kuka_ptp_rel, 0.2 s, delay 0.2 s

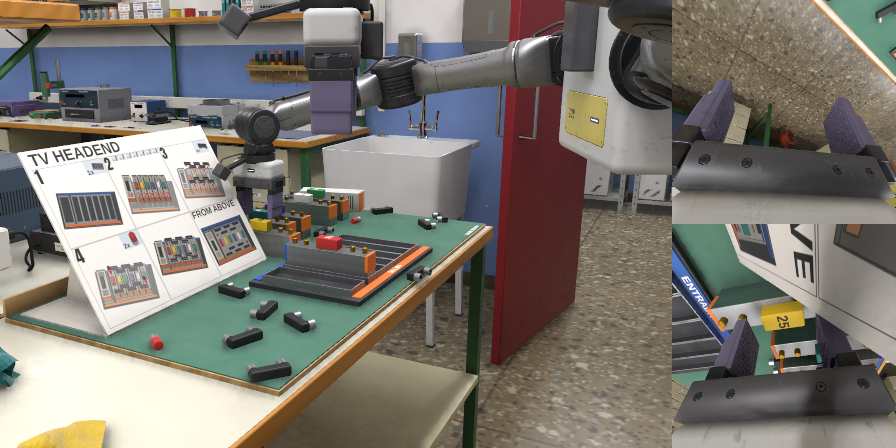R joints 81 31 -97 64 88 -77 -32, 654 -248 102, 0 0 -100, 91 -42 0, 60. L joints 117 69 -103 109 103 -98 40, 455 391 352, 0 0 -100, 0 -100 0, 94. Torso joints 407. Base. Camera 409 1081 417, 6 -97 -25, -100 -7 -1

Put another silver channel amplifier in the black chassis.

R: PTP_REL {A1 -0.81, A2 -0.05, A3 -0.01, A4 -0.19, A5 -0.65, A6 1.07, A7 0.11}
